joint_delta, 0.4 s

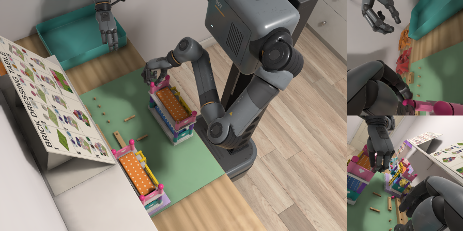R joints 67 103 -115 106 1 48 49, 427 -314 248, 10 32 -94, 27 90 34, 22, tips 17 28 123, 25 66 124, 6 66 124, -13 40 66. L joints 46 23 -93 123 -4 -91 56, 353 -102 210, 33 24 -91, -68 73 -6, 10, tips 17 -33 123, 25 -59 125, 6 -60 125, -14 -43 57. Torso joints 768. Base. Camera 763 646 1415, -29 -41 -86, -87 49 6

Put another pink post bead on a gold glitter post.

R500498500498501500500501t500500500i500500500m500500500r500500500 L497500499493497506501490t501488496i500506498m500508497r500500500 B500500500
